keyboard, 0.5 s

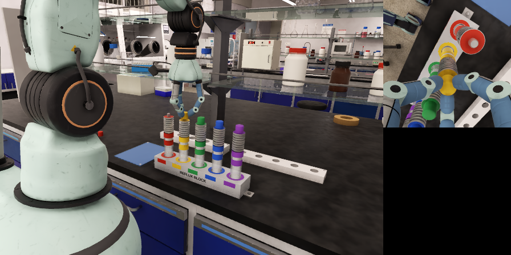R -16 189 725, 0 100 1, 57 0 82, 14, tips 0 -14 145, 14 8 145, -13 8 145. Base. Camera 1205, 1 31 95, 100 -2 0

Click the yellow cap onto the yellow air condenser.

> f6 x14 thumb 0 -1 1 middle -1 1 1
